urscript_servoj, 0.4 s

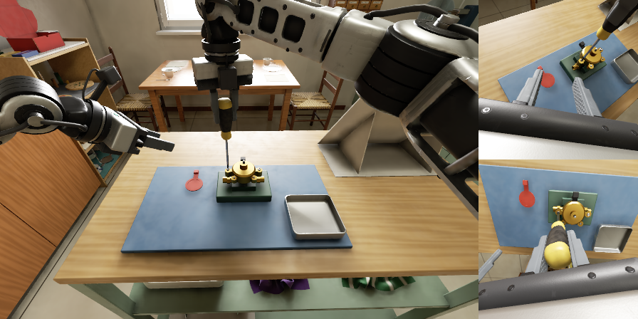R joints 102 4 -85 54 -84 102 39, 533 -16 264, 0 0 -100, 22 -98 0, 29. L joints 88 60 -84 115 -98 46 11, 503 132 225, 51 -55 -67, -74 -68 0, 48. Torso joints 456. Base. Head -6 40. Camera 124 -8 478, 76 -8 -65, -10 -100 0
servoj([1.7747, 0.0725, -1.4784, 0.9511, -1.4680, 1.7736, 0.6815]) # right
rq_move(188) # right
servoj([1.5290, 1.0431, -1.4700, 2.0054, -1.7058, 0.8091, 0.1870]) # left
rq_move(144) # left
set_torso([0.456])
set_base([0.000, 0.000, 0.0000])
set_head([-0.0988, 0.7039])

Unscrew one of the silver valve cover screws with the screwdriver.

servoj([1.7876, 0.0746, -1.5022, 0.9499, -1.4443, 1.7651, 1.6297]) # right
rq_move(211) # right
set_base([0.000, 0.000, -0.0001])
set_head([-0.1004, 0.7041])
